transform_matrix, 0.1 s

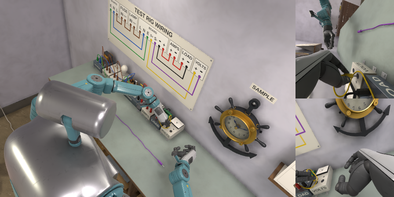R 559 -128 127, 36 79 -50, 91 -42 0, 13, tips 18 27 106, 18 66 108, 7 43 74. L 630 36 83, 50 -30 -81, 30 94 -17, 0, tips 10 -37 124, 16 -57 126, 7 -46 62. Base. Camera -79 -393 1136, 52 44 -73, 75 -65 13
right matrix: 0.208 0.909 0.362 0.559 0.454 -0.417 0.787 -0.128 0.866 0.001 -0.499 0.127; gripper: 0.013; thumb: 0.018 0.027 0.106; index: 0.018 0.066 0.108; middle: 0.007 0.043 0.074
left matrix: -0.816 0.297 0.495 0.630 0.159 0.940 -0.302 0.036 -0.555 -0.168 -0.815 0.083; gripper: 0.000; thumb: 0.010 -0.037 0.124; index: 0.016 -0.057 0.126; middle: 0.007 -0.046 0.062
base: 0.000 0.000 0.000

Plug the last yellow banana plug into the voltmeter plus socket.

right matrix: 0.208 0.909 0.362 0.559 0.454 -0.417 0.787 -0.128 0.866 0.000 -0.499 0.127; thumb: 0.017 0.026 0.107; index: 0.018 0.067 0.108
left matrix: -0.819 0.297 0.492 0.630 0.160 0.940 -0.301 0.036 -0.552 -0.167 -0.817 0.078; thumb: 0.016 -0.052 0.119; index: 0.019 -0.042 0.121
